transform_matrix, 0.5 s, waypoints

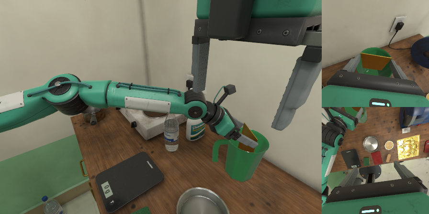R 641 -245 436, 0 0 -100, 0 -100 0, 110. L 899 -165 187, 67 -49 -56, -58 -81 1, 89. Camera 461 -348 535, 46 73 -51, 83 -56 -5
right matrix: 1.000 0.001 -0.003 0.641 0.001 -1.000 0.001 -0.245 -0.003 -0.001 -1.000 0.436; gripper: 0.110
left matrix: 0.458 -0.580 0.673 0.899 -0.315 -0.814 -0.488 -0.165 0.831 0.012 -0.556 0.187; gripper: 0.089

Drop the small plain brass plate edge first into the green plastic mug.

right matrix: 1.000 0.000 -0.001 0.641 0.000 -1.000 0.000 -0.244 -0.001 0.000 -1.000 0.436
left matrix: 0.457 -0.580 0.675 0.899 -0.314 -0.815 -0.487 -0.165 0.832 0.011 -0.554 0.183; gripper: 0.075
